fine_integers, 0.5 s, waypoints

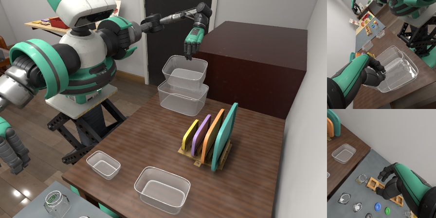R 355 -470 1115, 1 -1 -100, 100 0 1, 24, tips 15 27 124, 24 66 125, 6 66 125, -10 40 66, -21 39 59. L 368 359 1045, 0 0 -100, 1 100 0, 0, tips 14 -41 123, 22 -54 125, 5 -53 126, -10 -43 56, -22 -42 50. Base. Camera 740 -557 1427, -40 71 -58, 87 49 0
35458,-46963,111538,22137,22114,80,2388,1517,2709,12399,2370,6594,12522,605,6600,12500,-982,3995,6585,-2073,3915,5935,36820,35902,104514,213,31410,-21,0,1403,-4097,12329,2211,-5354,12542,463,-5272,12559,-996,-4327,5566,-2190,-4178,5049,0,0,0

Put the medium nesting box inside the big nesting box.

35459,-46994,111526,22138,22114,83,2390,1512,2706,12395,2365,6542,12547,603,6608,12497,-989,4004,6574,-2071,3923,5929,37009,35489,97224,624,31406,-21,0,1648,-6298,11332,2013,-4002,11954,520,-3766,11562,-1008,-4350,5553,-2151,-4180,5041,-13,-10,-1
